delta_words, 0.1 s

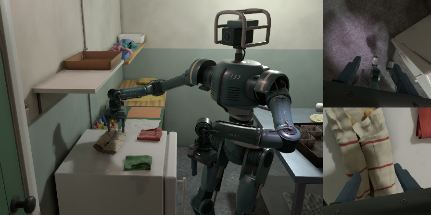R -260 694 1668, 0 100 0, 100 0 -9, 70. L 156 650 1088, 0 100 0, -65 0 76, 67. Base. Camera 773, 0 32 95, 100 0 0

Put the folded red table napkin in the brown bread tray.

R right 13 up 5 close 3 L right 0 B500500500
